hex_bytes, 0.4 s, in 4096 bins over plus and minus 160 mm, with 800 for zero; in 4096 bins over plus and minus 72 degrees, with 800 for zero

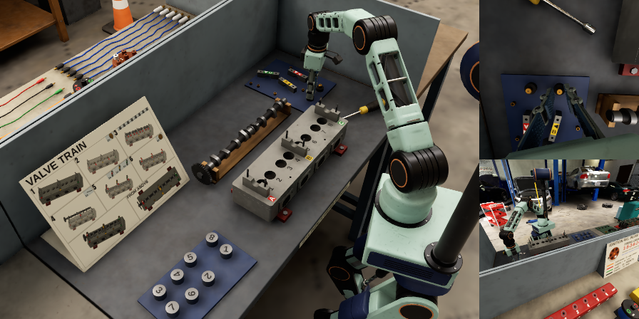R 263 1096 1411, 0 100 -1, -34 -1 -94, 25. Base. Camera 1140, 0 72 70, 100 0 0

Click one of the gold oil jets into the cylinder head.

80480280C800800800FFF800800800
